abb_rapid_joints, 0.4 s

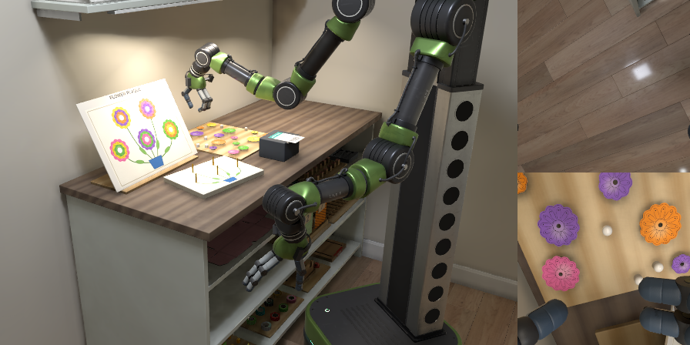R joints 43 27 88 -13 -77 -162, 503 -645 938, 0 0 -100, -46 89 0, 48, tips 0 -33 130, 12 32 131, -12 32 131. L joints 16 18 73 2 -114 -15, 566 326 765, 32 -11 -94, -95 -7 -31, 126, tips 0 75 145, 12 -74 147, -12 -74 147. Torso joints 628. Base. Camera 1011 1373 1538, -33 -86 -39, -94 35 1
T_ROB_R: MoveAbsJ [42.9,26.8,88.1,-13.0,-76.9,-161.6], vmax, fine, tool0;
T_ROB_R: g_MoveTo 47.7;
T_ROB_R: Set_thumb [0.0,-33.2,129.5];
T_ROB_R: Set_index [11.5,31.6,130.7];
T_ROB_R: Set_middle [-11.5,31.6,130.7];
T_ROB_L: MoveAbsJ [15.8,18.4,73.2,1.8,-114.2,-14.8], vmax, fine, tool0;
T_ROB_L: g_MoveTo 126.1;
T_ROB_L: Set_thumb [0.0,75.2,145.4];
T_ROB_L: Set_index [11.5,-74.1,146.5];
T_ROB_L: Set_middle [-11.5,-74.1,146.5];
Set_torso [628.1];
Set_base [0.0,0.0,0.0];

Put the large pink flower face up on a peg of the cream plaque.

T_ROB_R: MoveAbsJ [42.5,27.7,84.1,-15.4,-74.4,-157.5], vmax, fine, tool0;
T_ROB_R: g_MoveTo 48.1;
T_ROB_R: Set_thumb [0.0,-33.5,129.6];
T_ROB_R: Set_index [11.5,31.7,130.3];
T_ROB_R: Set_middle [-11.5,31.7,130.3];
Set_base [-0.1,0.0,0.0];
